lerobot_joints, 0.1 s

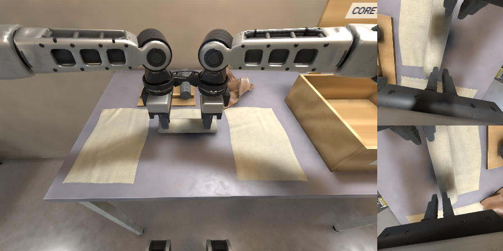R joints 94 24 -98 99 93 -83 -15, 427 -54 59, 1 0 -100, 100 -1 1, 12. L joints 95 26 -98 100 93 -83 -18, 428 67 60, 1 0 -100, -100 2 -1, 12. Torso joints 378. Base. Head 0 49. Camera 118 0 398, 66 0 -75, 0 -100 0
{"right_j1.pos": 94.4, "right_j2.pos": 23.8, "right_j3.pos": -98.0, "right_j4.pos": 98.9, "right_j5.pos": 92.6, "right_j6.pos": -83.2, "right_j7.pos": -14.7, "right_grip.pos": 11, "left_j1.pos": 94.6, "left_j2.pos": 26.0, "left_j3.pos": -98.1, "left_j4.pos": 99.8, "left_j5.pos": 92.7, "left_j6.pos": -83.2, "left_j7.pos": -17.7, "left_grip.pos": 11, "t1.pos": 377.8, "forward.pos": 0.0, "left.pos": 0.0, "turn_left.pos": 0.0, "pan.pos": -0.1, "tilt.pos": 48.7}

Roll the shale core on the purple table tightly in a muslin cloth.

{"right_j1.pos": 93.9, "right_j2.pos": 23.9, "right_j3.pos": -98.3, "right_j4.pos": 99.1, "right_j5.pos": 92.2, "right_j6.pos": -82.8, "right_j7.pos": -14.4, "right_grip.pos": 11, "left_j1.pos": 94.0, "left_j2.pos": 26.0, "left_j3.pos": -98.3, "left_j4.pos": 100.1, "left_j5.pos": 92.2, "left_j6.pos": -82.9, "left_j7.pos": -17.5, "left_grip.pos": 11, "t1.pos": 377.8, "forward.pos": 0.0, "left.pos": 0.0, "turn_left.pos": 0.0, "pan.pos": -0.1, "tilt.pos": 48.7}
